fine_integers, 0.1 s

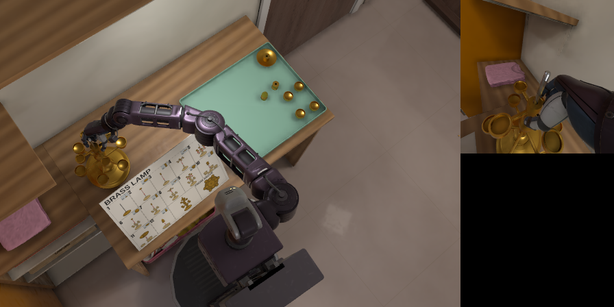R 570 192 234, -29 31 -91, 73 69 0, 24, tips 12 14 104, 12 65 105, 6 36 59, -9 33 52, -18 34 46. Base. Camera -34 166 1688, 23 -22 -95, -55 -83 6
57042,19191,23403,-10823,-25055,-2433,2436,1226,1354,10431,1224,6516,10537,567,3585,5878,-851,3344,5158,-1842,3369,4647,0,0,0

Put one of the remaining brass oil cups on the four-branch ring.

57509,18803,24408,-10824,-25061,-2423,2442,1234,1365,10432,1227,6559,10535,568,3689,6161,-861,3349,5351,-1813,3377,4784,14,-11,1
